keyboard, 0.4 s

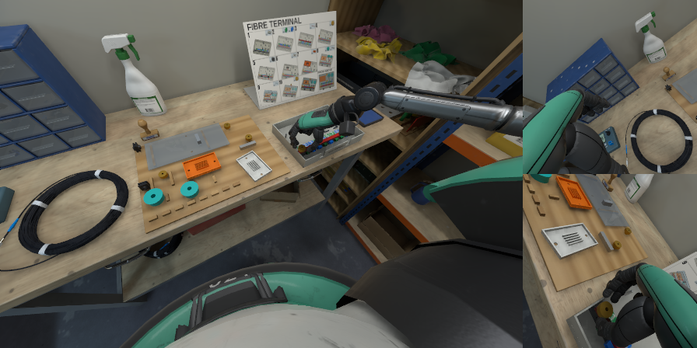R 141 404 395, -1 100 -1, -88 -1 47, 30, tips 16 26 124, 23 71 125, 6 71 124, -10 40 65, -21 39 59. L -462 62 133, 1 100 0, 45 0 -89, 96, tips 15 12 123, 21 -106 124, 4 -106 125, -13 -107 122, -28 -104 102. Base. Head -18 52. Camera 1364, 1 82 57, 100 -2 0

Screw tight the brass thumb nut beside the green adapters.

R> z5 thumb 0 -5 1 index 0 1 1 middle 0 1 1 ring 1 0 2 little 0 0 1
